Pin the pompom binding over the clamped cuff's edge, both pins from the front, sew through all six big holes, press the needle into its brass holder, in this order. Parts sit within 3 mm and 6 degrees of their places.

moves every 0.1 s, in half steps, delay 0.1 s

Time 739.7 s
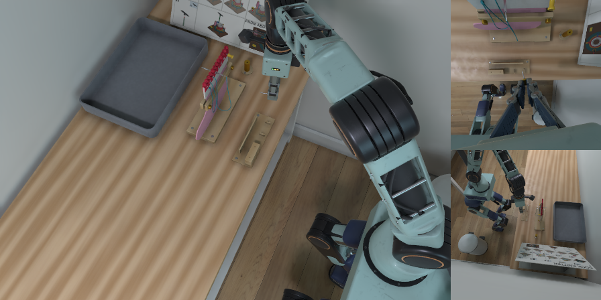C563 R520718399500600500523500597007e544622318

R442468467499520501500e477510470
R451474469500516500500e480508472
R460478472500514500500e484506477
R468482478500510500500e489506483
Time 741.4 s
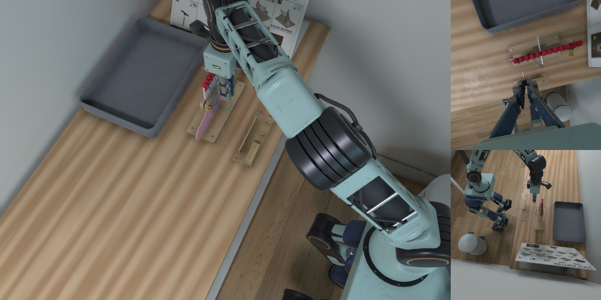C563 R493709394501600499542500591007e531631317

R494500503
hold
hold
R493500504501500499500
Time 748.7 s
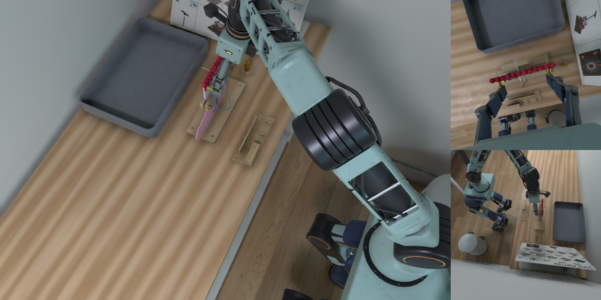C563 R494711409483598508542500591101e536628322

R504444499
R497434500
R484450504
R471474510500500500460
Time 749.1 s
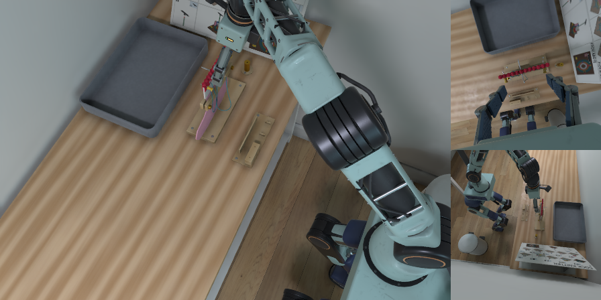C563 R493699409482598508542500591101e538626322

R464492512500500500460
R461500512500500500460
R461504512500500500460
R464506512500500500460
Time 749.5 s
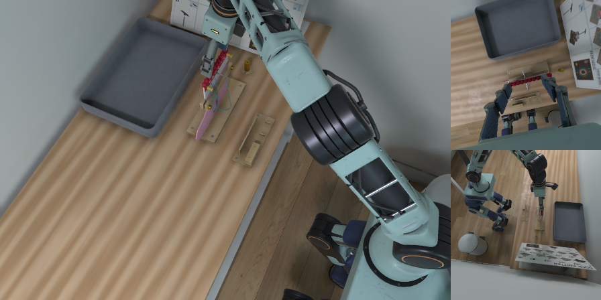C563 R484699412483598508542500591057e534631326

R466512510500500500460
R473518509501500501468
R481530506
R490538504
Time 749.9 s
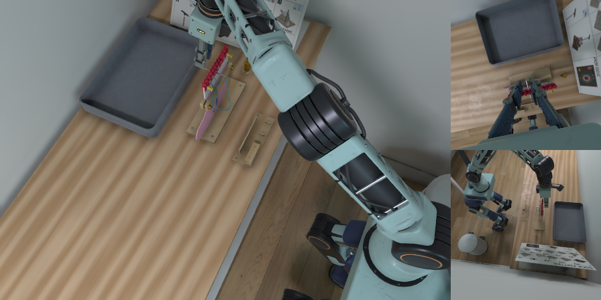C563 R479703414482598508542500591018e530635329

R496542501
R499538499
R500524500
R500508500
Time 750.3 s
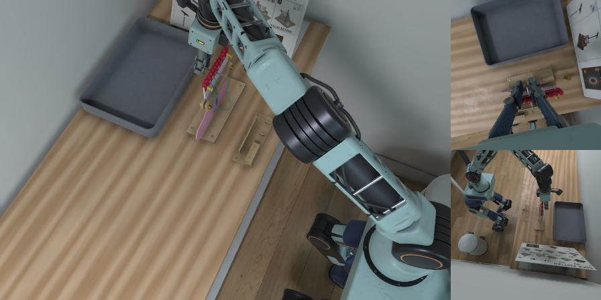C563 R479710414482598509542500591018e529637329

hold
hold
R500500500500500500482
hold
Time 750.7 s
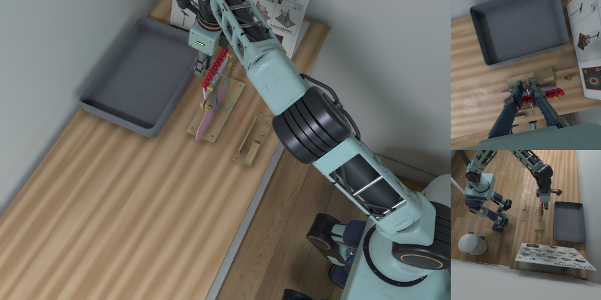C563 R479710414482598509542500591016e529636329

hold
hold
hold
hold
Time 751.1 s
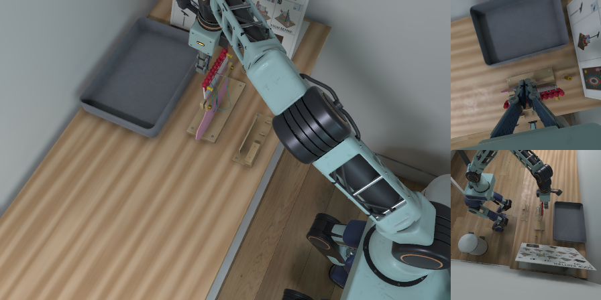C563 R479710414482598509542500591001e529636329

hold
Re508494509
Re524484516
R500500500e535476522
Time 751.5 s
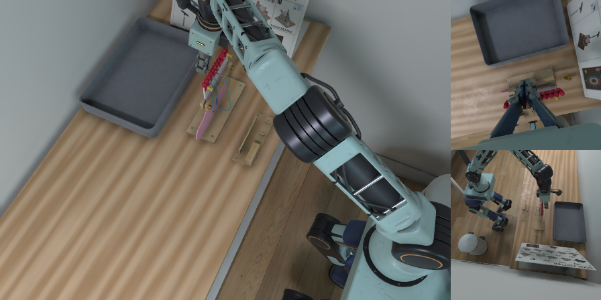C563 R479710414482598508542500591001e531635330

Re535478522
Re532482522
Re530484524
Re530486524
